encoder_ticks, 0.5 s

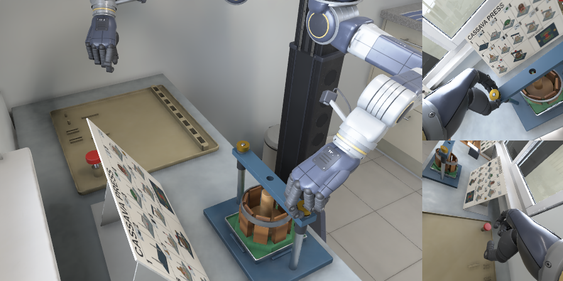R joints 37 94 -78 75 103 -67 -21, 574 -100 274, 0 0 -100, 52 85 0, 20, tips 16 23 106, 17 71 108, 6 43 74, -10 41 66, -21 39 60. L joints 93 79 -74 82 90 -69 -23, 444 528 209, 0 0 -100, -99 14 0, 20, tips 16 -28 124, 24 -64 126, 6 -63 125, -10 -43 56, -22 -42 51. Torso joints 605. Base. Camera 859 856 725, -43 -68 -59, -84 54 -1
2467,3112,1156,2905,3219,1284,1811,20,16,23,106,17,71,108,6,43,74,-10,41,66,-21,39,60,3107,2944,1205,2977,3075,1259,1781,20,16,-28,124,24,-64,126,6,-63,125,-10,-43,56,-22,-42,51,605,0,0,2048

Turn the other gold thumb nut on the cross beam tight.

2467,3112,1156,2906,3219,1284,1811,20,16,23,107,17,71,108,6,43,74,-10,41,65,-22,39,59,3092,2938,1222,2938,3115,1224,1680,5,18,-62,110,21,-44,118,5,-46,117,-10,-43,56,-21,-41,51,605,0,0,2048
